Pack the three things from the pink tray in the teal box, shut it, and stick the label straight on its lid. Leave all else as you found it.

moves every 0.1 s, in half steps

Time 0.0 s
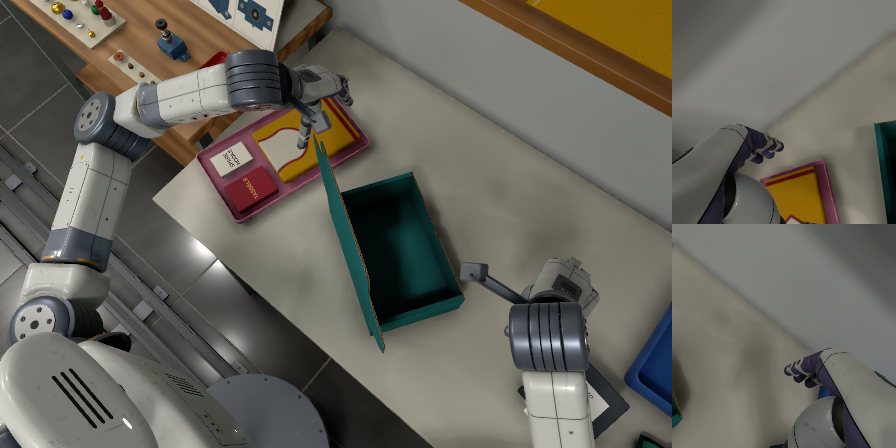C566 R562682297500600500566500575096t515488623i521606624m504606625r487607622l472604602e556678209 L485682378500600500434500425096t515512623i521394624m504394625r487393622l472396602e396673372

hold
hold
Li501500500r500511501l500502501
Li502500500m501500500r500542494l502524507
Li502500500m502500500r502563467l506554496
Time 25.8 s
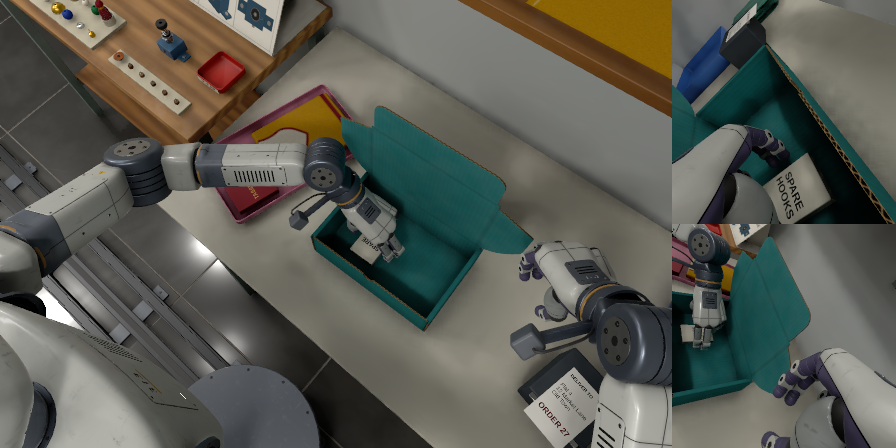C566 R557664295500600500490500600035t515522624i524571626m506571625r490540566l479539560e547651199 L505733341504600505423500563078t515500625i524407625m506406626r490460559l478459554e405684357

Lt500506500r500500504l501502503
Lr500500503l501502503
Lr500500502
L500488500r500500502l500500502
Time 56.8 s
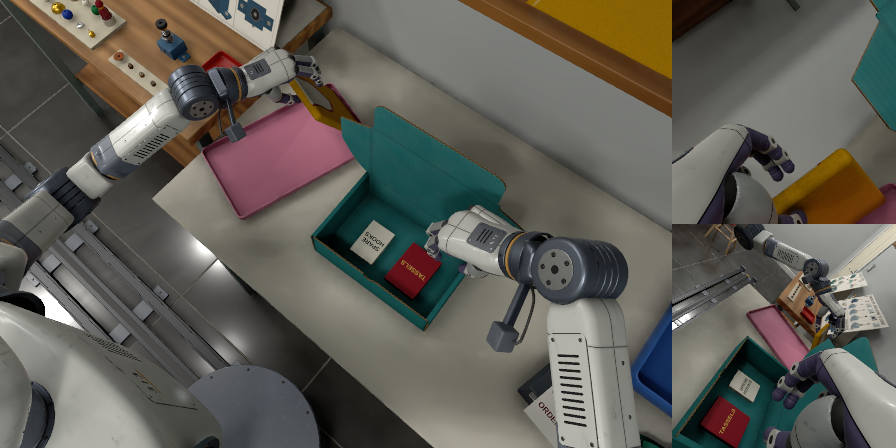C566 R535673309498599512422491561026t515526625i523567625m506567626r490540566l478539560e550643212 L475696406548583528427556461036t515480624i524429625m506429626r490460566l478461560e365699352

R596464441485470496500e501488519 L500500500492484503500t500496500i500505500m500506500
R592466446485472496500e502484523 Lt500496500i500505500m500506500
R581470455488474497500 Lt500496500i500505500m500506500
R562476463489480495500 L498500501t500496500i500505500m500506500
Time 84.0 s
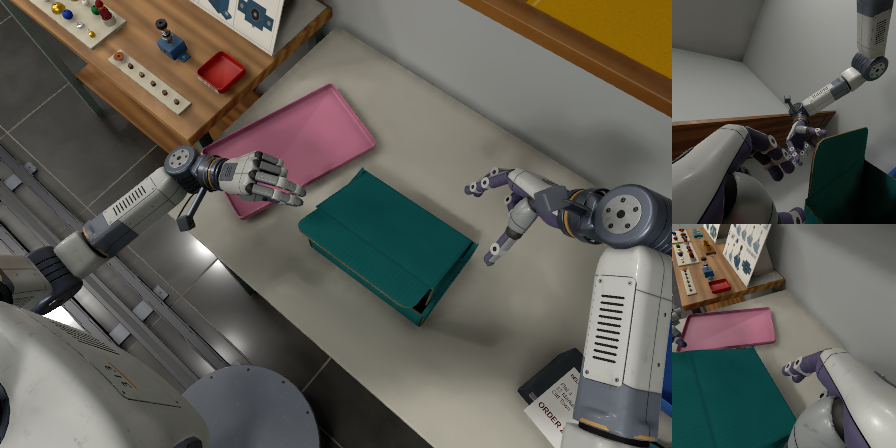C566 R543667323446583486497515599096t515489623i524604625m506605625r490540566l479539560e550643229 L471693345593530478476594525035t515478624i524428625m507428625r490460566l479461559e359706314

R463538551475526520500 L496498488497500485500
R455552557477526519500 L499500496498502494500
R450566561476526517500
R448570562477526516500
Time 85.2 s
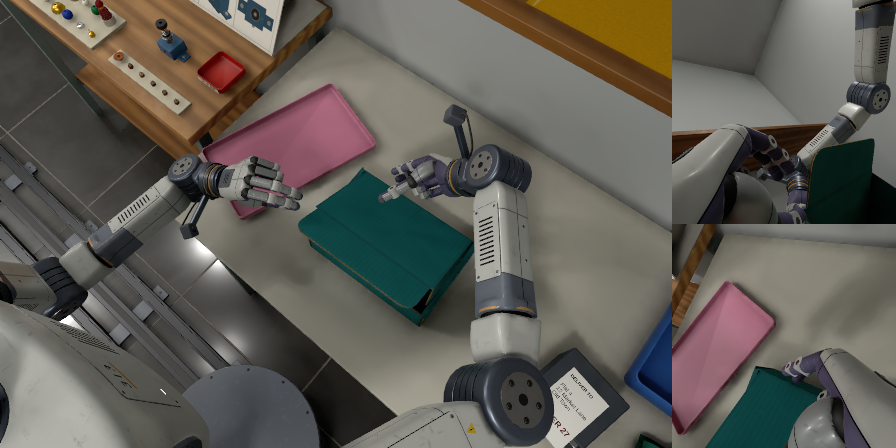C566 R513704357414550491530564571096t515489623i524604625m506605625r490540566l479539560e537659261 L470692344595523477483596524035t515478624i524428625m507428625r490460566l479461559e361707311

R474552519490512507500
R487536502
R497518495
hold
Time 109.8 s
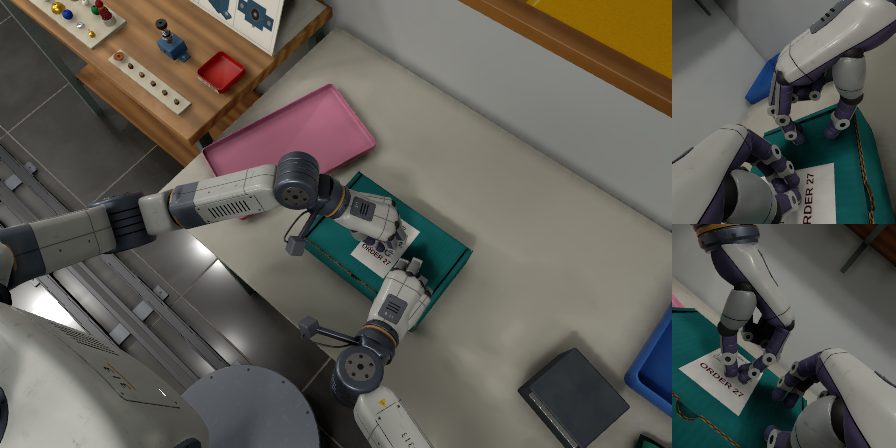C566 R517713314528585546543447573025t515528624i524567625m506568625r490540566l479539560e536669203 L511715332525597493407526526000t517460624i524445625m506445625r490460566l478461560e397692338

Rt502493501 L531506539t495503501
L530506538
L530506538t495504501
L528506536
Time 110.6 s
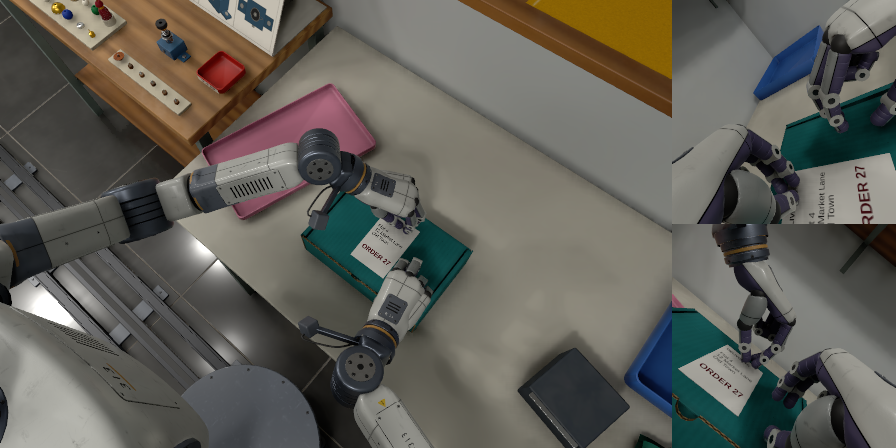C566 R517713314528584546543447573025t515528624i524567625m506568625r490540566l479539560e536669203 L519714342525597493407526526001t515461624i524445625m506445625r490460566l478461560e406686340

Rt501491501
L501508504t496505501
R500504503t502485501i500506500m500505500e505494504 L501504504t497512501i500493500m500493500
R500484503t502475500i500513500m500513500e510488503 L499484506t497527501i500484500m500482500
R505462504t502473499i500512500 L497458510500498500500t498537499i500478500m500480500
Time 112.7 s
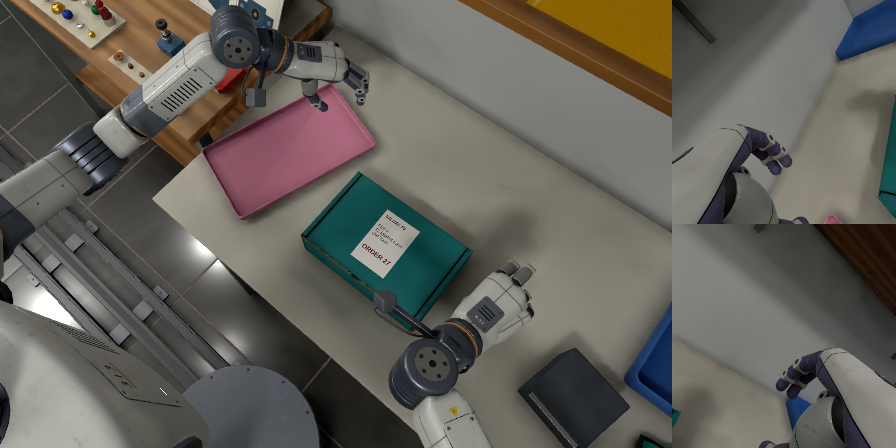C566 R551687302541585534565447554052t515513624i524580625m506580625r490540566l479539560e542646193 L492683389526597502404526492052t515487624i524420625m506420625r490460566l478461560e388674359

R500500500
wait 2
R499498498
hold
R499498498
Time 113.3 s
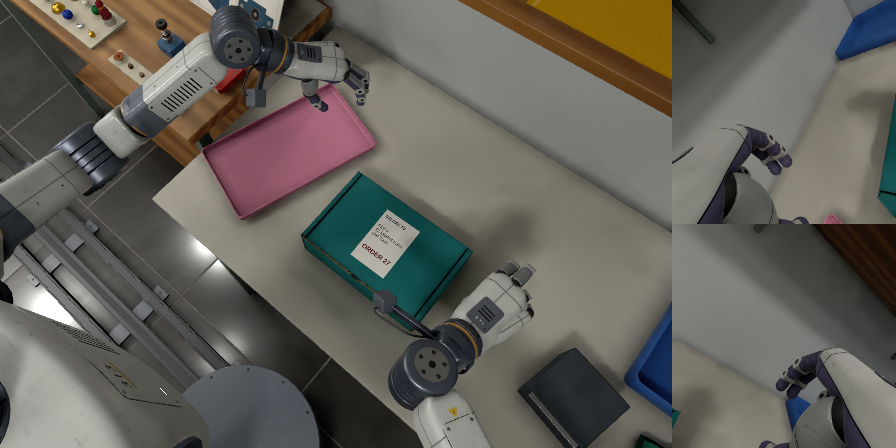C566 R551686301541585534565447554052t515513624i524580625m506580625r490540566l479539560e542646193 L492683389526597502404526492052t515487624i524420625m506420625r490460566l478461560e388674359

hold
hold
hold
hold
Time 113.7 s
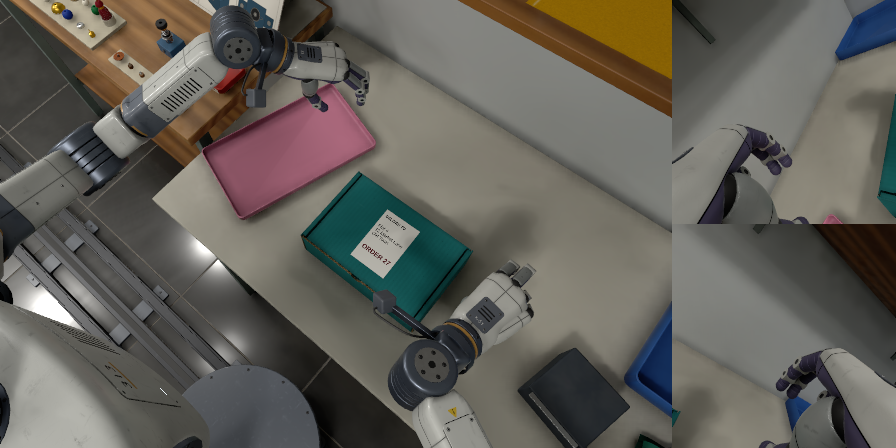C566 R551686301541585534565447554052t515513624i524580625m506580625r490540566l479539560e542646193 L492683389526597502404526492052t515487624i524420625m506420625r490460566l478461560e388674359

hold
hold
hold
hold
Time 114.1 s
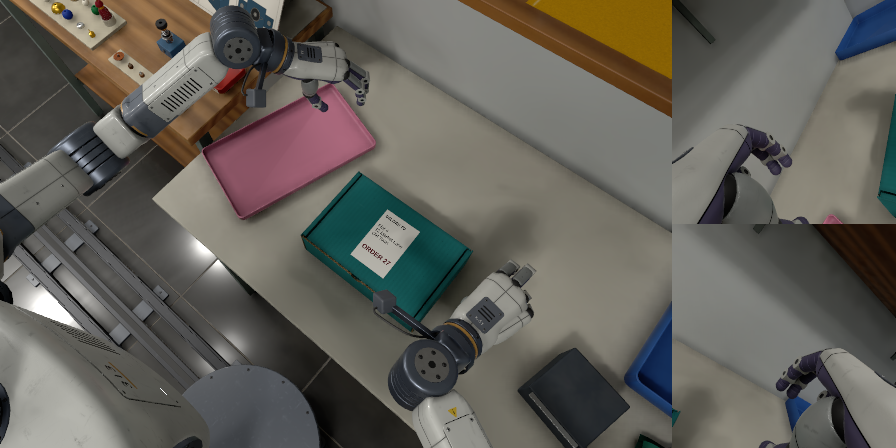C566 R551686301541585534565447554052t515513624i524580625m506580625r490540566l479539560e542646193 L492683389526597502404526492052t515487624i524420625m506420625r490460566l478461560e388674359

done
